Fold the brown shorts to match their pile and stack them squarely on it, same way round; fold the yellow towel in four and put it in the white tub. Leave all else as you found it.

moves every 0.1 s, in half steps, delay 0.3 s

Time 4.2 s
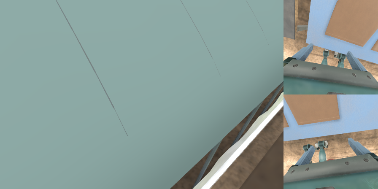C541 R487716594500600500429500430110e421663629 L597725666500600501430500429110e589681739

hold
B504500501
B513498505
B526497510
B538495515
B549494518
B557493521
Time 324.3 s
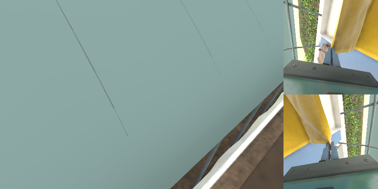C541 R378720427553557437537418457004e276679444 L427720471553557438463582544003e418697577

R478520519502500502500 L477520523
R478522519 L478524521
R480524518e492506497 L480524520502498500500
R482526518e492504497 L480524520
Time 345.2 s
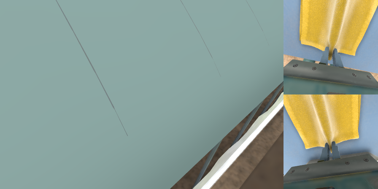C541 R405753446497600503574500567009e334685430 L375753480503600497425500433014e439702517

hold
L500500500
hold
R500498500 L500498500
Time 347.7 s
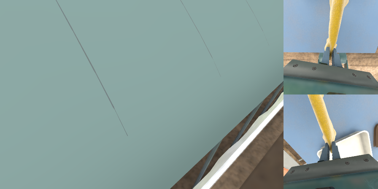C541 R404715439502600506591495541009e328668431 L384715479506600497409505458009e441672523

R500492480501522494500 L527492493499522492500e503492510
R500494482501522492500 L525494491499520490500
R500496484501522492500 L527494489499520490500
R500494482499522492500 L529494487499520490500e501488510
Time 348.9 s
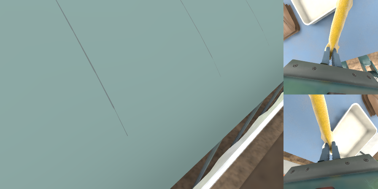C541 R404711425522598502597478495009e317667426 L405711470520597491402521502009e444665531

R502496480499522490500 L539496475499520490500
R504496479499522490500 L537496475499520490500
R504496479501522492500 L537496473499520490500
R505498477501522492500 L537498471499520490500
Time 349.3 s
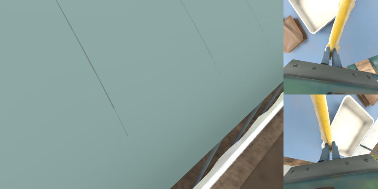C541 R404710421528596498594472480009e314667424 L414710465525596486405527516009e444666531

R506498479499520490500e490494499 L535498472499520490500
R508498481499520490500 L533498474499520490500
R510496483499522490500 L533498474499518490500
R512500480497518490500 L535500470497516490500
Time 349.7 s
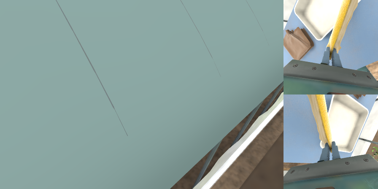C541 R405710416534594493588466466009e312667424 L421709459529594482411534529009e445668532

R512500480495514491500 L534500468495514491500
R514500478495514493500 L534500466493512491500
R516500478495514493500 L534500466493510491500
R516502480493512493500 L534502466495510491500
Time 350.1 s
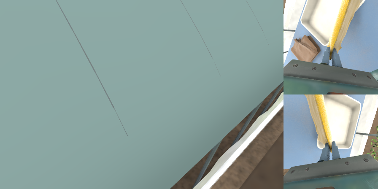C541 R408709412539591487580460456009e312667424 L429709452532591476417540539009e445669531

R516502480493512491500 L534502466495510493500
R517502478495512491500 L532502468495510493500
R517502478495512493500 L532502468493510491500
R517502478493512493500e511496505 L534504466493512491500
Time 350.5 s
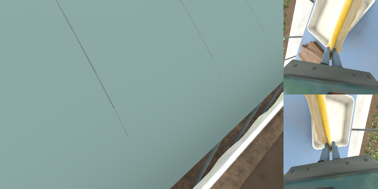C541 R411710408542588479574453451009e313667424 L436710445536588470423546543009e445671530

R519502478493512491500e511496505 L534504466493512493500
R519502476493512491500e511500505 L532504466495510493500
R517504476495512493500e513504505 L532504466495510491500
R519506476495512493500e515504504 L534504466493510491500
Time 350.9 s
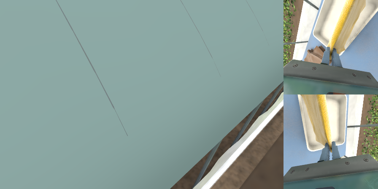C541 R415710403545585472566447447009e315667425 L443711437537585463429552547009e445673529

R519506476493512491500 L534504468493510491500
R519506476493514491500 L534506468493512491500
R519506474493514491500 L532506466493512489500
R521506471493514489500 L534506466493512489500
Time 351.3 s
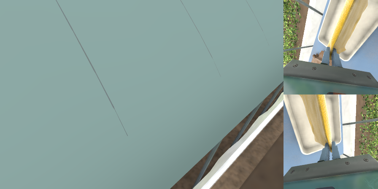C541 R419711398547581464558441444009e319668426 L450711430539581456436558550009e445675527

R521506471491516489500 L532508468493514489500
R521508471491512491500 L532508468493510489500
R521510471493508493500 L535510470493504491500
R521514469493504493500 L532512468493500493500
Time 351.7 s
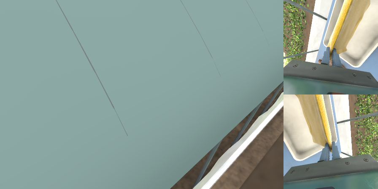C541 R424713393549575455548434442009e323670427 L457713423540576448445565552009e444678525

R521514469493504495500 L532514468493500495500
R521518469493504495500 L533518470493500493500
R523518469491502495500 L533520472493500493500
R520522467491502493500 L529524472493500493500
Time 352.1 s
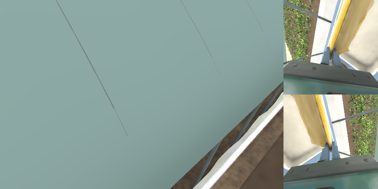C541 R429716387550571450543430443009e327673428 L463716415542571444450570551009e442682521

R520524467491504493500 L527524473491500493500
R519524472491504493500e523520511 L523524477491500493500
R515520476493504495500e522518512 L520520483493500493500
R510514481494502497500e515516508 L513516488
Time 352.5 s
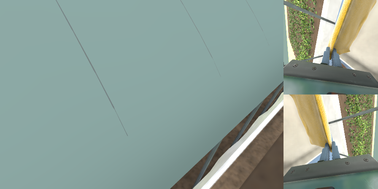C541 R434720381553566446539425446009e333679430 L469720409545566439454575547009e440686517

R506512485496502497500e511514505 L509512493496498497500
Re506508501
hold
hold
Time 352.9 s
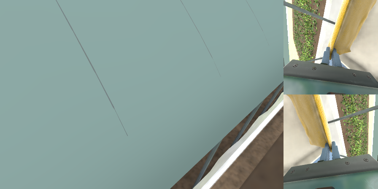C541 R437724377554562443535422449009e337683432 L472724405547562437456578544009e438689515

hold
hold
hold
hold
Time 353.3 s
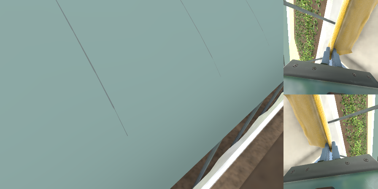C541 R437724377554562442535422449009e337683433 L472724405547561436456579544009e438689515

hold
hold
hold
hold
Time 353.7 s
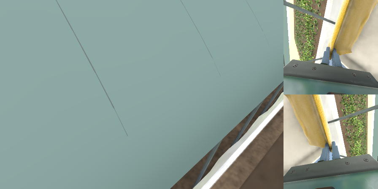C541 R437724377554562442535422449009e337683433 L472724405547561436456579544009e438689515

hold
R498500496 L502500502
R501502492498502498500 L506504497498500498500
R505506489496502497500 L509508493496498497500
R508512485491500495500 L515512490493498493500
R510516481489500493500 L516514486491498491500
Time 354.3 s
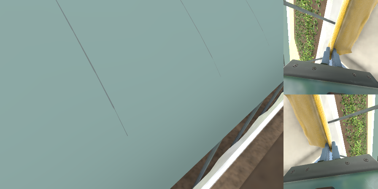C541 R437724377554561442535421449009e337683433 L472724405547561436457579544009e438690515

R512518478489502491500 L518516486489498491500
R510516481489504491500 L517518488489496491500e493508495
R505520487491502493500e505512505 L511522495491498493500e498510496
R499524494 L506522499
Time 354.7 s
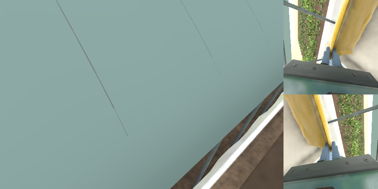C541 R440727374556556439531417453009e339687434 L474727402550556433460583540009e437693513

R496526498 L502524504
R492526503502502504500 L499524508502498502500
R485516510505500505500 L492518517504498503500
R480510517505500505500 L487510524507498505500
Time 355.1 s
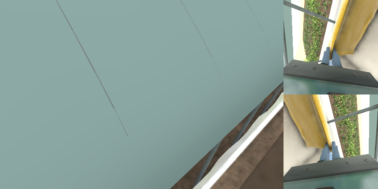C541 R441732372558551436528414457009e341690435 L475732401552551431463586536009e436695512

R478506519504500503500 L485506524505498505500
R478510521507500505500 L485508526505498505500
R478512521507500507500 L485512526507500505500
R478514521507500507500 L485514524509500507500
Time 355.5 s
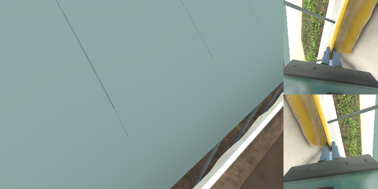C541 R439735376557554438530416454009e337688432 L473735404550555433461583539009e439695515

R478518519509500507500 L486518522509498507500
R480522517509500507500 L486520522509498507500
R482524516509500507500 L486522522509500507500
R482524516509500507500 L486522522509500507500
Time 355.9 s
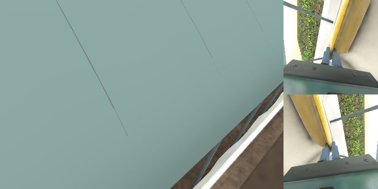C541 R435738380555560441534420451009e333687430 L469738409548560435458580543009e441695518

R482524516507500507500 L488524522509500507500
R482524518507500509500 L488524522509498507500
R480524517509502509500 L486524522509498509500
R480522517509500509500e494494497 L486524522509500509500e505496507
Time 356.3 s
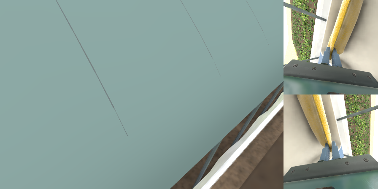C541 R431743384553565445538425446009e331687428 L466743413545565439455575548009e443696520

R480524518509500509500 L486522522509500509500
R482522518511500509500 L486522522511500509500
R480524518511500509500 L486522522511500509500
R480524518511500511500 L486522522511498509500
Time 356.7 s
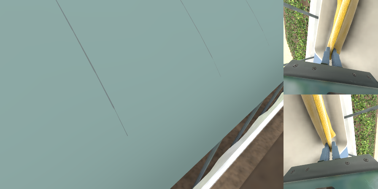C541 R428747388549571449542430443009e330686427 L462748417541571442451570552008e444696522

R480524518511500511500 L485522524511498511500
R480522518511500511500 L485524524513500510500
R480524518511498509500 L484524522511500509500
R480522518511498509500 L484522522511500509500
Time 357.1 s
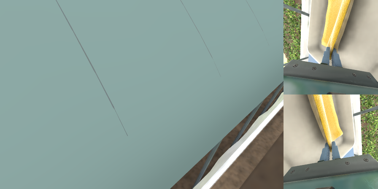C541 R425752392545577455546437438009e329687427 L459752421536577448448563557008e444697523

R480522518509500509500 L485522524509500509500
R480522518509500509500 L487520524509500507500
R482520518509500507500 L488520522509498507500
R484518514507500507500 L488518518509498507500
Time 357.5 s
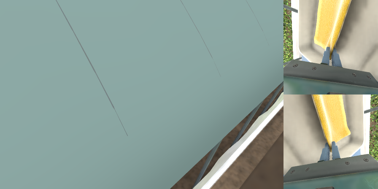C541 R421757396541583461550444434009e328689426 L455757425531583453445556562008e445698524

R487514512505500505500 L492514515
R491510507504500503500 L495510511504500503500
R492504503
R494502501 L498502504
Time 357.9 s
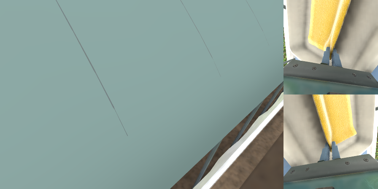C541 R418761399537586465552450431009e327690425 L453761428527586457442550564008e446699525

hold
hold
R494502503 L501502506
R493506507e498490500 L497506508500498500500
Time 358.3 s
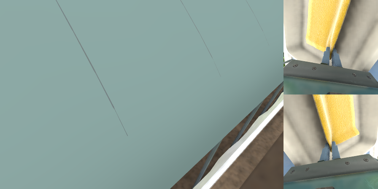C541 R418761400537587466552451431009e326690425 L452761429526587458442549565008e446699525

R493506507498500500500e496494498 L495508511
R493506507e496496498 L495506511500498498500
hold
L498502504
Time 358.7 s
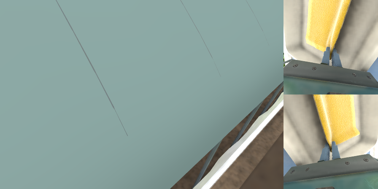C541 R417762401537586466552450431009e326689425 L451762430527586457442550565008e446700526

hold
hold
R498500500500500502519 L502500502502500502519
R498500498
R500498498 L502498500
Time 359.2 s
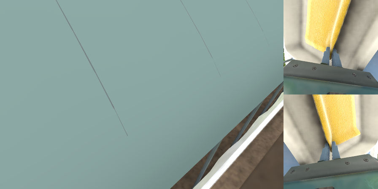C541 R416763402537586465552450431009e326689425 L451763431528586457443551564008e446700526

R502498498 L502498498
hold
hold
hold
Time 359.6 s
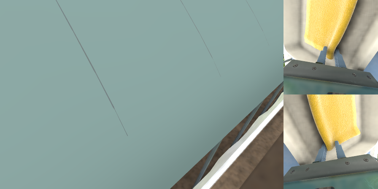C541 R416763401536586465553450431028e326689425 L451762431527587458442550565027e446700526

hold
hold
L498500500
R500500502
L498500500
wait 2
R492498499 L501498506
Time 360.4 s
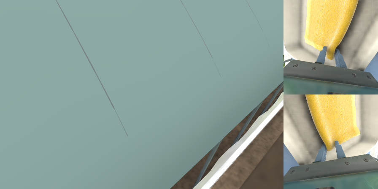C541 R416762402536586465553450431028e326689425 L451762431527587458442550565027e446700526

R484496500 L504496514e507492511
R475492497 L507492523e512486519
R473486497 L509486527
R473482495 L511480525
R477476495 L511476521
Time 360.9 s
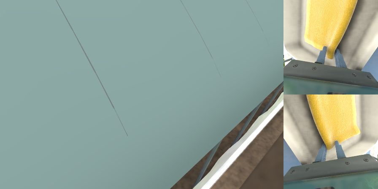C541 R414762402536586465553450431028e323687424 L451762433527587458442550565027e448698529

R479472492 L510474519
R481472494 L510472519
R481472496502500502500 L508470517
R482472500 L504470518502500502500
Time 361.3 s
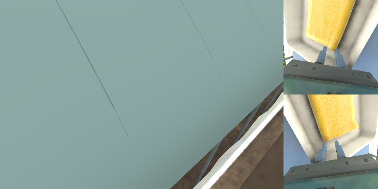C541 R409757400536586465553450431028e317684421 L454758438527587458442550565027e450695534

R484470500504500502500 L504470516502500504500
R484470500504498502500 L504470516504500503500
R484470500502500504500 L502472516
R484470502502500504500 L502470516502500502500
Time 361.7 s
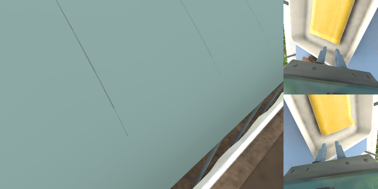C541 R405751400536587466553451431028e313681420 L455751442526587459442549565027e452692538

R484468504e484478500 L502468516502500502500
R484470502502500502500e484480500 L500470516502500502500
R484470500502500502500e484482500 L502470516502500502500
R484470502e484484500 L502470516
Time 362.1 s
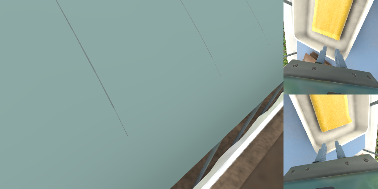C541 R401745400534589468554454430028e309677420 L456745445525588460441546566027e453689541

R484468502502500502500 L500470516502500502500
R484470502 L500468516502500502500
R486470502502500502500 L502468516502500502500
R486470502 L502470514502500502500
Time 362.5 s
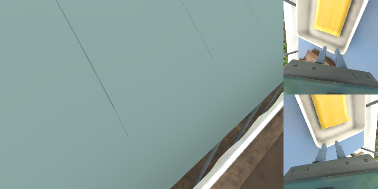C541 R398738400533589469555455429028e305673420 L456738448524589462441545567027e454687544

R486472502 L501474512
R488476501502500502500 L501476512e501486512
R490484501 L501482510500500502500e501488510
R494488501 L501488506e500492504
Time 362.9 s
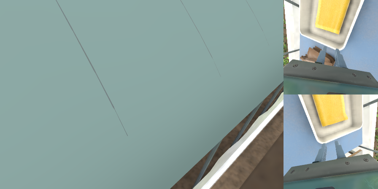C541 R395732401532590471555457429028e302671420 L456732452523590463440543567027e454684546

L500494502e500498500
Le500498502
hold
hold
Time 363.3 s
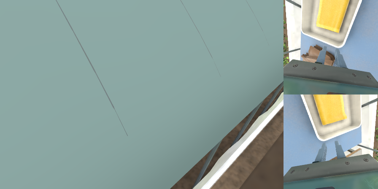C541 R393728401532590471556458428028e301669420 L456728453522590463440542568027e454682548

R489500507500500500540 L493500511502500500540
R476496515502500502540 L487498524502500502540
R460492523502500502540 L478492539502500502540
R451492530504500502540 L476490549504500502540
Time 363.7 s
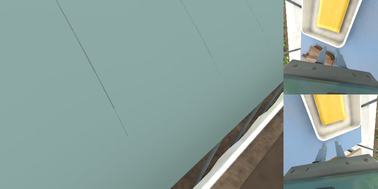C541 R393728401532590471556458428028e300669420 L456728454522590463440542568027e454682548

R445492533504500503540e452488504 L472490552504500503540
R445490533504500503500 L470492552504500503535e503490538
R447492532504498503500 L470492554504502503500
R448492534504498503500 L470492554504502503500
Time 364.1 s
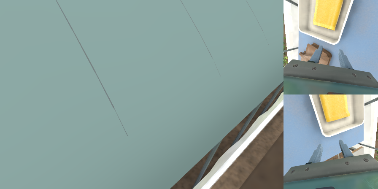C541 R384727406531591474556460428063e291667420 L451727462521591465439540569060e456682555

R446492535504500503500 L472492554504500503500
R447492532504500503500 L472492554504500503500
R445492533505500505500 L472490552504500503500
R447492532e459494511 L472492552504500503500
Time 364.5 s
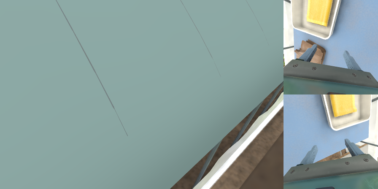C541 R372725414529593476558463427089e280667421 L445725474518593468439536570090e456680564

R453492530502500504500 L473492547504500503500
R459494525504500503500 L477494541
R468496520 L483496530502500502500
R479496513 L488498522502500502500
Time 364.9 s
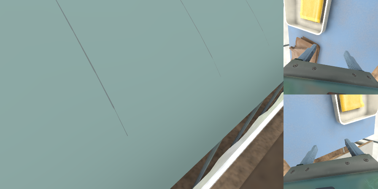C541 R361723420526594478558467426089e271667423 L439723485516594470438533571090e456680572

R489498507 L495498511
R496500502
hold
hold
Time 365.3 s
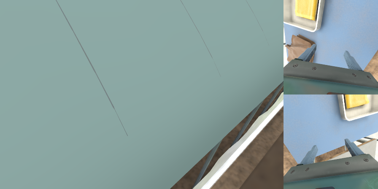C541 R355722424525595480559469425089e266668424 L435722491515595472438531572090e455680575

hold
hold
hold
hold
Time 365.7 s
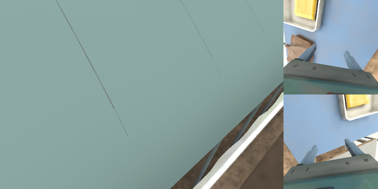C541 R354722424525595480559469425089e266668424 L435722491515595472438531572090e455680575

hold
hold
hold
hold
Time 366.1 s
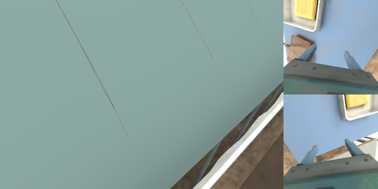C541 R354722424525595480559469425089e266668424 L435722491515595472438531572090e455680575

hold
hold
hold
hold
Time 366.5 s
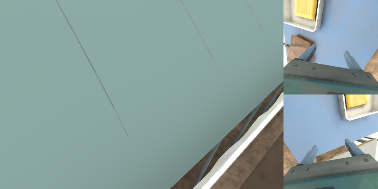C541 R354722424525595480559469425089e266668424 L435722491515595472438531572090e455680575

done
